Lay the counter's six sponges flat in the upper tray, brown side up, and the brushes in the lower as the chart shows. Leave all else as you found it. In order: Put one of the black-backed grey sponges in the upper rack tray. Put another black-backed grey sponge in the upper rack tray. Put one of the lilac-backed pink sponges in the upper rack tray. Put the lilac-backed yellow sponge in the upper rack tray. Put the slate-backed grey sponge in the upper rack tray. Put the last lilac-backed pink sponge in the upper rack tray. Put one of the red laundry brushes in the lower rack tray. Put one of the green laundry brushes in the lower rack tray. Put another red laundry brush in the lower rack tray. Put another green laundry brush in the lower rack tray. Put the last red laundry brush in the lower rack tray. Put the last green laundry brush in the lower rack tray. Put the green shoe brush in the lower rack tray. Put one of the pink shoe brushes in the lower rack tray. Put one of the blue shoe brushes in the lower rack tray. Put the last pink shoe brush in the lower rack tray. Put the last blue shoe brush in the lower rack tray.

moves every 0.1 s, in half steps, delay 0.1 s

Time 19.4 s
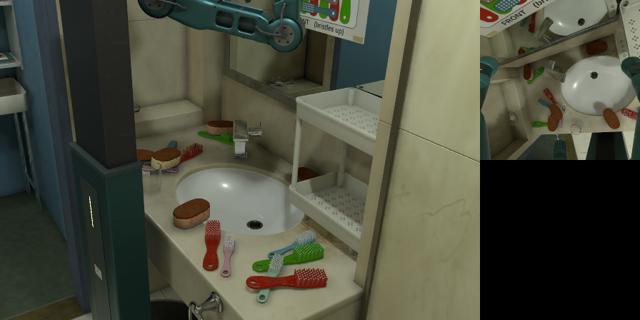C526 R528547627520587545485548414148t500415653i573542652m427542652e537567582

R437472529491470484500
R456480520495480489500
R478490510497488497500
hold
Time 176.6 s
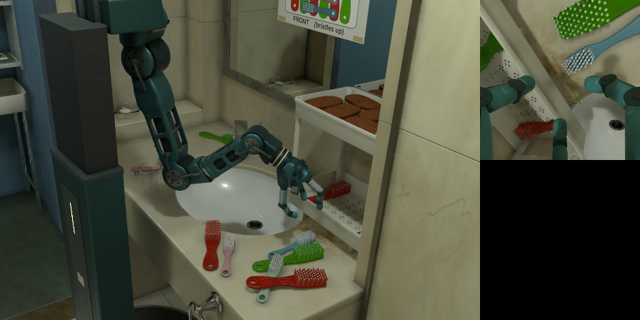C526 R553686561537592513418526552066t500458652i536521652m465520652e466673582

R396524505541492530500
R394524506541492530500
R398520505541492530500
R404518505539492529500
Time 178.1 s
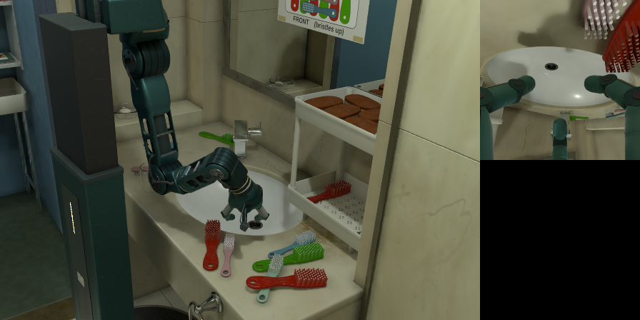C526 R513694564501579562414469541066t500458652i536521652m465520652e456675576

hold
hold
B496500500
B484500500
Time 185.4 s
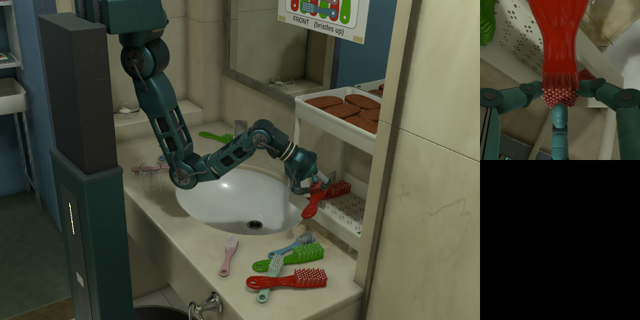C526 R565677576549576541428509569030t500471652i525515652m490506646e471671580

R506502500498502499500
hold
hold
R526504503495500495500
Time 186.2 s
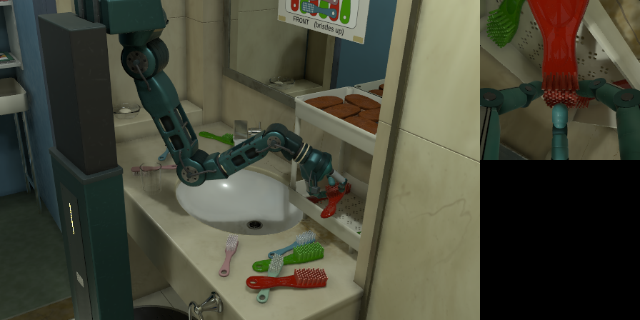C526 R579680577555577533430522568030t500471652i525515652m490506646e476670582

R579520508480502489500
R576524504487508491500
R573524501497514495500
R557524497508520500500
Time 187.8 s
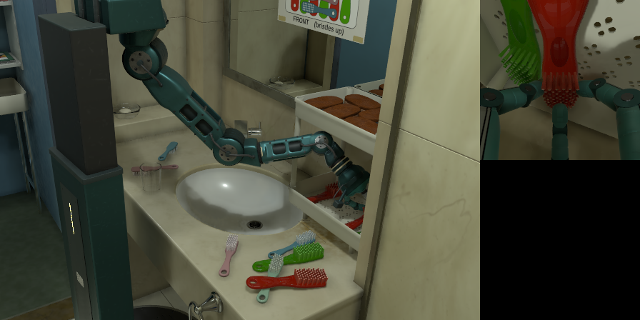C526 R607692575561577518473499596030t500471652i525515652m490506646e501654586

R503504497510514508500
R501506498507510504500
R499510498502506501500
hold
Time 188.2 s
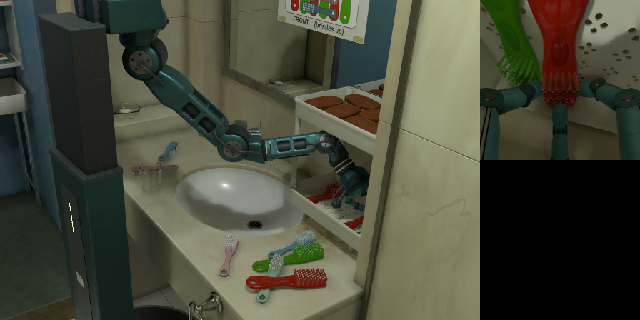C526 R608693575560578517482492598030t500471652i525515652m490506646e504651586

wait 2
Rt500506498i492495497
R500502500t500499500i499500500
Ri501500500m499501500
Rt500499500i501501500m498501500
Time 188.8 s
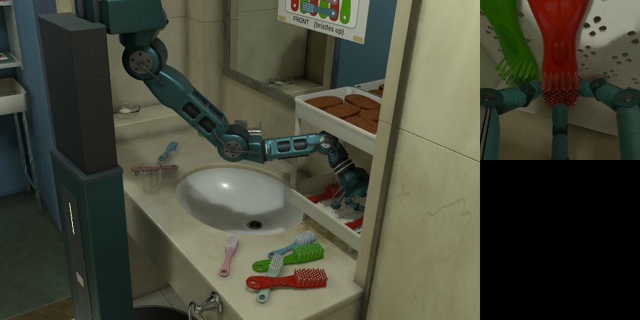C526 R608694575560578517482492598031t500470652i526515652m490506646e504651586

Rt500499500i502501500m497502501
Rt500498500i502501500
Rt500493500i506504500m487507504
Rt500494500i505503500m484509505
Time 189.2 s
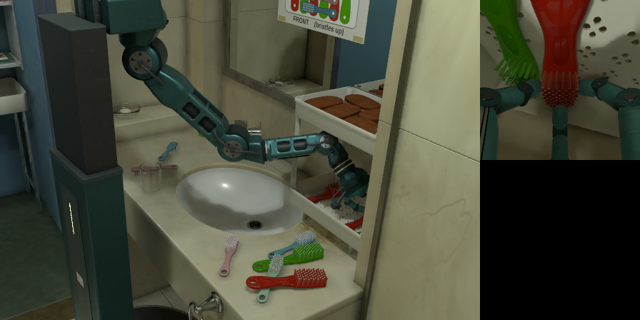C526 R608694575560578517482492598036t500468652i528516652m488507646e504651586

Rt500497500i503502500m485509504
Rm490506503
R498498501499500498500t500501500
R496494501499500496500
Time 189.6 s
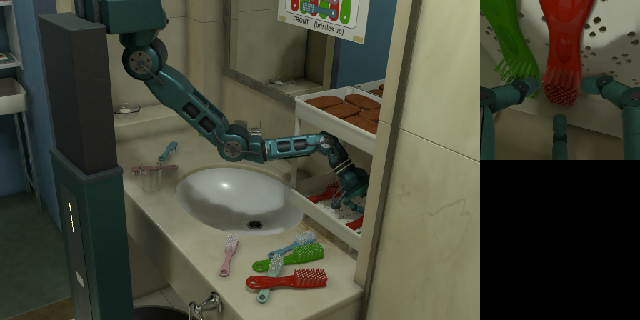C526 R608694575560578517482492598055t500462652i532519652m471516651e504651586

R497494503498500494500
R499494502496500493500m499501500
R503494497
R509496487499500496500
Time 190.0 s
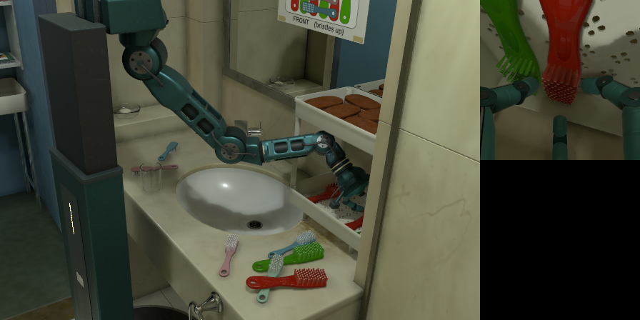C526 R607693575563576516482495598057t500463652i532519652m469518652e502653586

R514498482
R513500480
R511500480
R508500483
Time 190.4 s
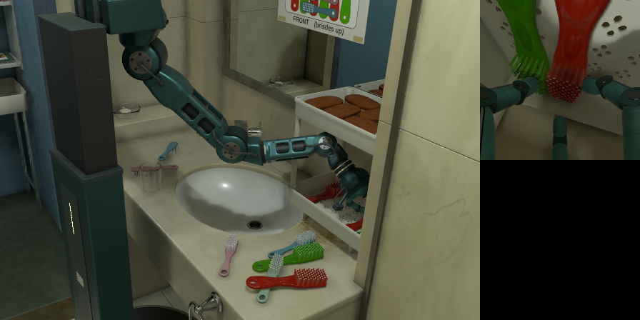C526 R610692572564575515482495598057t500463652i532519652m468518652e504651585

R504496491
R501492498
R500486500499502496500
R498478501499502488500
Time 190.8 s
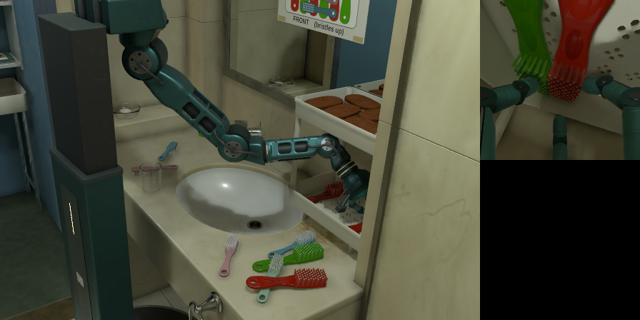C526 R611692570564575515482495598057t500463652i532519652m468518652e505650584

R496476501500500484500
R494476500500500484500
R496480499498502486500
R498490499
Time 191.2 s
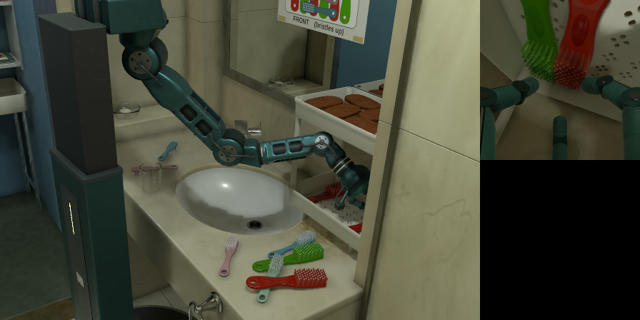C526 R610686570572568514482498598057t500463652i532519652m468518652e500654584

hold
hold
hold
R484498502503494495500t500494500i505503500m495503500
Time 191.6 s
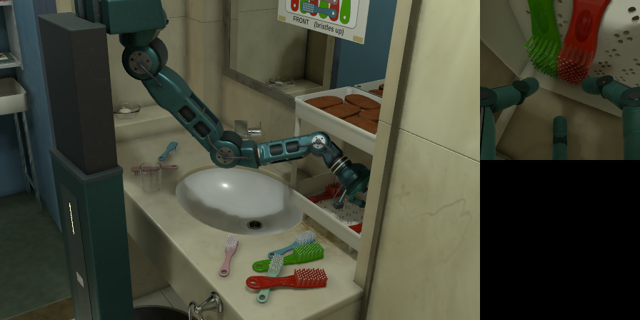C526 R610685569574566513483499599057t500463652i532519652m468518652e499655584

R466494505502488491500t500493500m494504500
R443488503497480490500i505503500
R426480501494476491500
R419478499490474492500
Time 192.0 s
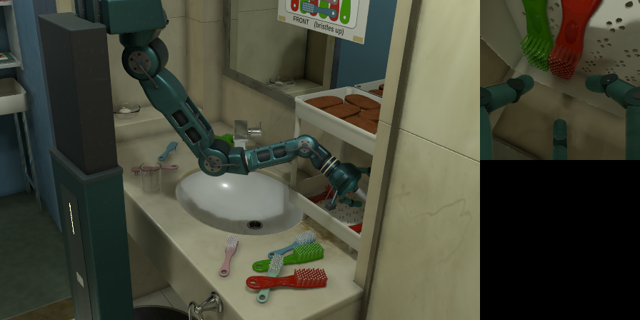C526 R601683570575562521472501596069t500457652i537521652m463521652e491662583

R421478500484476494500
R429480498480480495500
R436484501479486493500
R440486502479490493500
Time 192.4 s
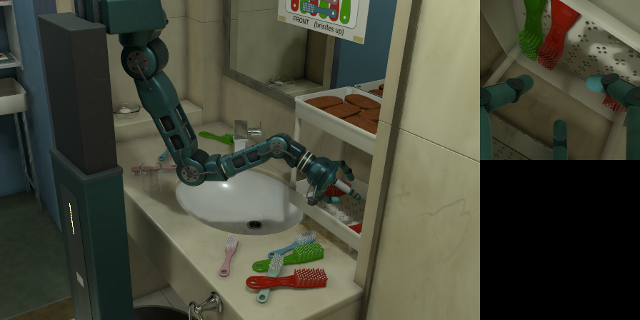C526 R584678570575562525458515590071t500456652i538522652m462522652e476670583

R443488503479494493500
R447490502478496496500
R452496505479498497500
R454502506482502501500
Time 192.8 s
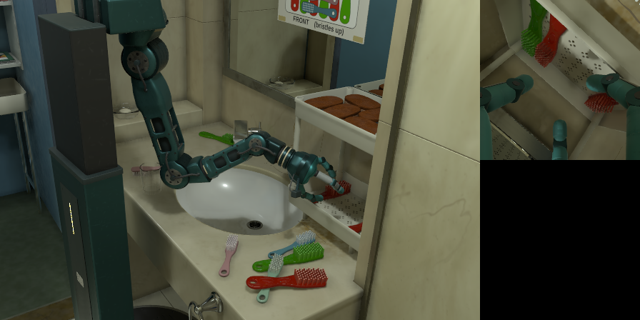C526 R572676570576562518455531584071t500456652i538522652m462522652e463674585

R452508507485504506500
R447512510487506514500
R442514514491510521500
R442514516496516524500
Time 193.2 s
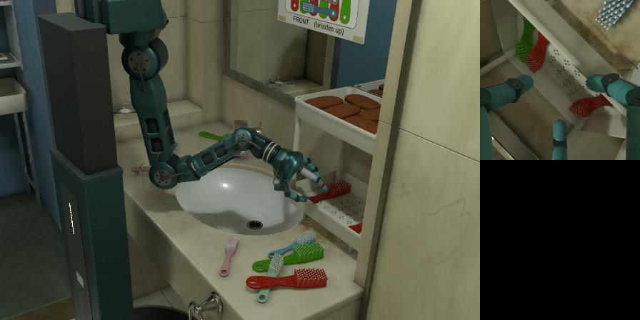C526 R561678572572569508456537582071t500456652i538522652m462522652e454676588

R445514517500520525500
R449512518504520524500
R453512517506520523500
R455510518508518521500
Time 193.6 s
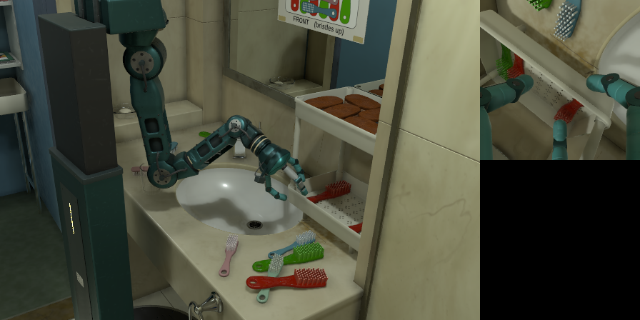C526 R549681575560580499462529588071t500456652i538522652m462522652e452676589

R457510524509514518500
R461508531509508518500
R466508536507504519500
R474508542507496519500
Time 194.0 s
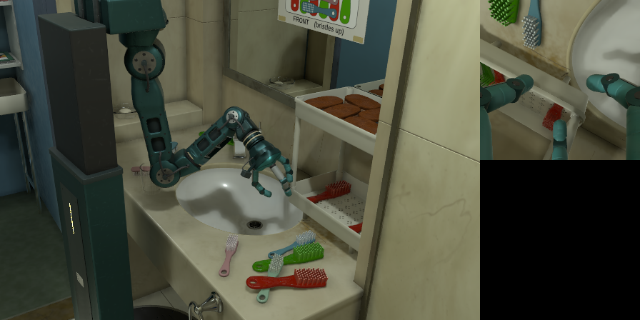C526 R539683581549587499467519593071t500456652i538522652m462522652e453676590

R481508551507488519500
R486506556507482517500
R489504561507476517500
R490502571507470517500
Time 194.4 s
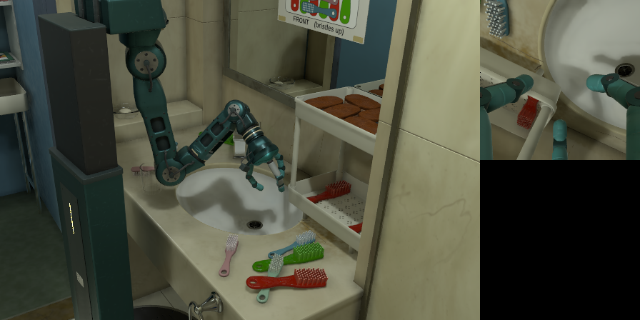C526 R535685593537593507457510590071t500456652i538522652m462522652e456676592

R490500579508466514500
R492500579507468511500
R492498569506474509500
R494498541505484505500
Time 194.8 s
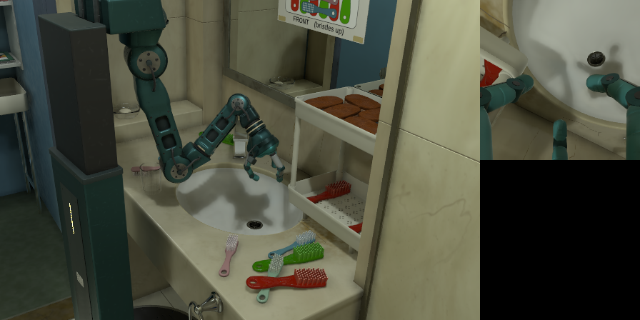C526 R532685609524595518437501577071t500456652i538522652m462522652e460675595

R497500513
hold
hold
hold
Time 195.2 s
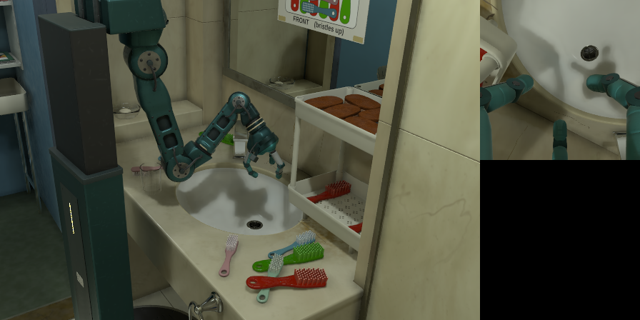C526 R532685613522595521433499574071t500456652i538522652m462522652e461674596

R500498523503494503500
R501496549505484505500
R508494575507476504500
R510494592507470504500
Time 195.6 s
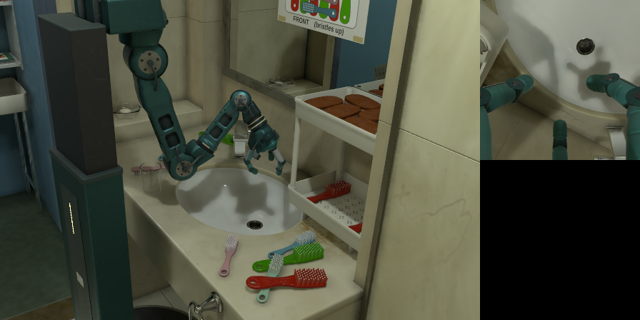C526 R532685620518595525427496569071t500456652i538522652m462522652e463674598

R513488608507466504500
R511482617505464505500
R506476616501462504500
R504472615498460501500
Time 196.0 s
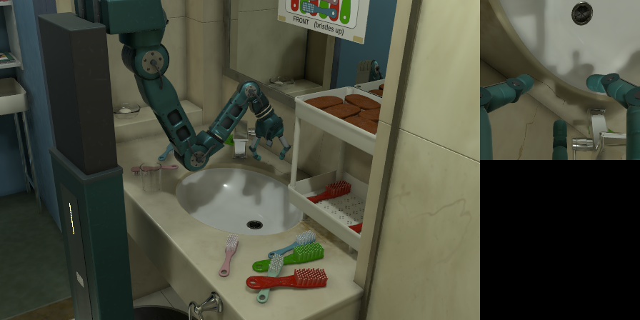C526 R534682644507594532413490548071t500456652i538522652m462522652e471670606

R499468610495460495500
R492464602490462494500
R487464589490466492500
R485468575490470492500
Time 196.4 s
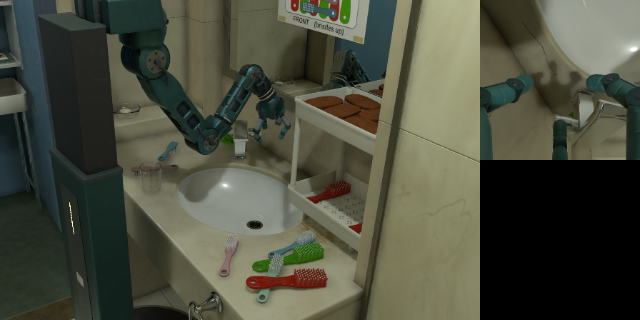C526 R533675667501596527402495521071t500456652i538522652m462522652e478663620

R481472567488474495500
R476476564489476497500
R468482565489480497500
R460488567487484497500
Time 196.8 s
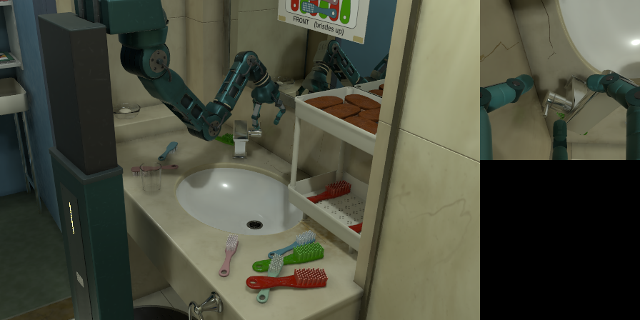C526 R528669682499598518400499502071t500456652i538522652m462522652e479656632

R452494569487486499500
R450498567489490499500
R449502565489496497500
R447504564489502497500
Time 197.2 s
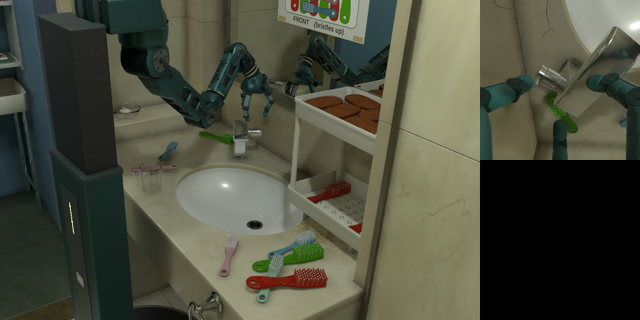C526 R518668696500600509400500493071t500456652i538522652m462522652e475650642

R446508562490504494500
R446512562492506492500
R444518563492510488500
R441522564494512485500
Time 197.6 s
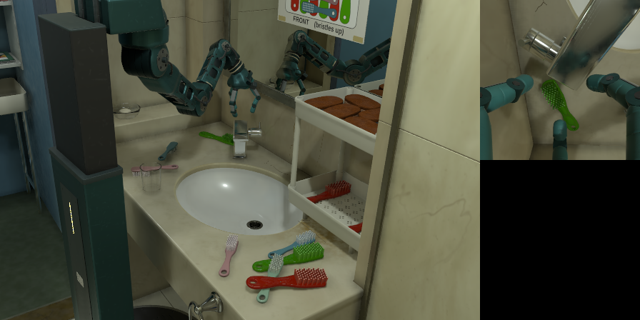C526 R507670710505600501400505496071t500456652i538522652m462522652e467644652

R437526565497512480500
R434526563500510475500
R443522551503508479500
R458516536504504484500
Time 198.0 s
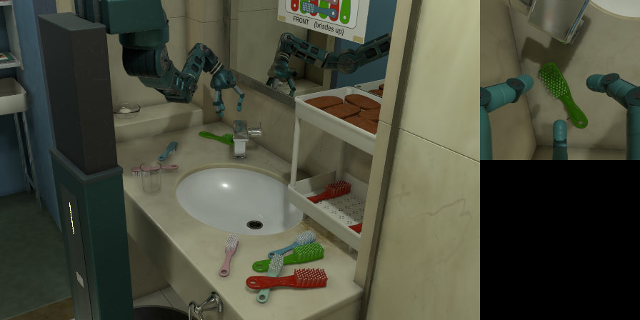C526 R493676723520598497402520504071t500456652i538522652m462522652e456636661

R478508518504502491500
hold
hold
hold
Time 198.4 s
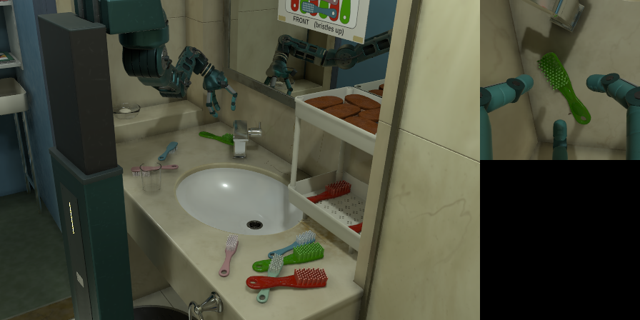C526 R490677727526597498404526507071t500456652i538522652m462522652e451633664

R500502500
R500510500e501508502
R500526500e501524502
R500540500e500536500
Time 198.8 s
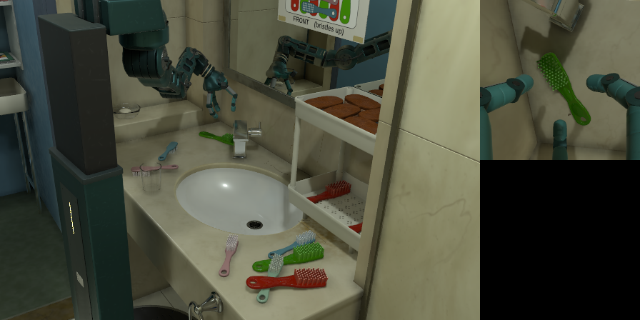C526 R490679727526597498404526506071t500456652i538522652m462522652e451633664

R500548500e500540500
R500546500e500538500
R500538500e500536500
R500530500e501534502
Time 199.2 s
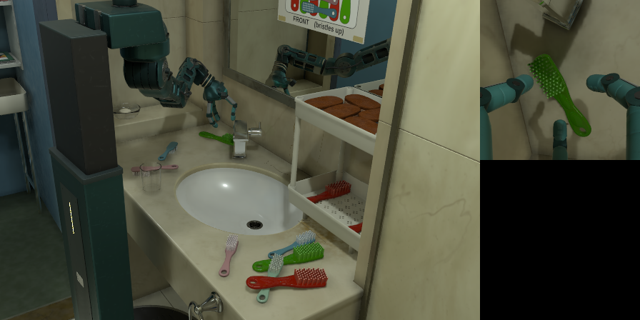C526 R490689727526597498404526506071t500456652i538522652m462522652e451641663

R500520500e501534502
hold
hold
hold
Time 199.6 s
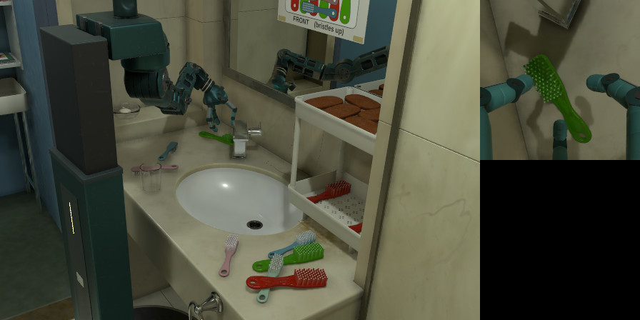C526 R490692727526597498404526506071t500456652i538522652m462522652e451648664

hold
hold
B503500500
B514500500
B528500500
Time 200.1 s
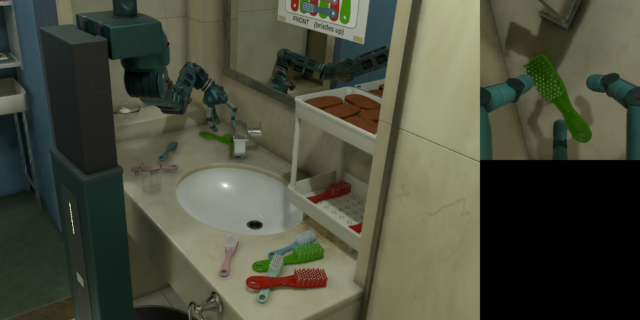C526 R490692727526597499404526506071t500456652i538522652m462522652e451648664

B534500500
B528500500
B514500500
hold
